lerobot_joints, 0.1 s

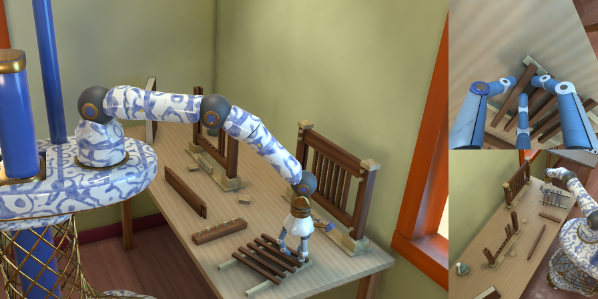R joints 29 81 2 52 -2 46 124, 597 -276 723, 2 1 -100, -88 -48 -2, 30, tips 0 -23 146, 20 12 147, -20 11 146. Torso joints 591. Base. Camera -12 -1296 1635, 30 85 -44, 95 -32 4
{"j1.pos": 28.7, "j2.pos": 81.2, "j3.pos": 2.2, "j4.pos": 51.5, "j5.pos": -1.5, "j6.pos": 46.5, "j7.pos": 124.2, "grip.pos": 21, "thumb_x.pos": 0.0, "thumb_y.pos": -22.7, "thumb_z.pos": 146.5, "index_x.pos": 20.2, "index_y.pos": 11.8, "index_z.pos": 146.5, "middle_x.pos": -19.7, "middle_y.pos": 11.4, "middle_z.pos": 146.3, "t1.pos": 591.2, "forward.pos": 0.0, "left.pos": 0.0, "turn_left.pos": 0.0}

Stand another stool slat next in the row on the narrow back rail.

{"j1.pos": 28.7, "j2.pos": 81.1, "j3.pos": 2.3, "j4.pos": 51.6, "j5.pos": -1.5, "j6.pos": 46.4, "j7.pos": 124.2, "grip.pos": 18, "thumb_x.pos": 0.0, "thumb_y.pos": -19.2, "thumb_z.pos": 146.5, "index_x.pos": 17.2, "index_y.pos": 9.8, "index_z.pos": 146.5, "middle_x.pos": -16.7, "middle_y.pos": 9.9, "middle_z.pos": 146.2, "t1.pos": 591.2, "forward.pos": 0.0, "left.pos": 0.2, "turn_left.pos": 0.0}
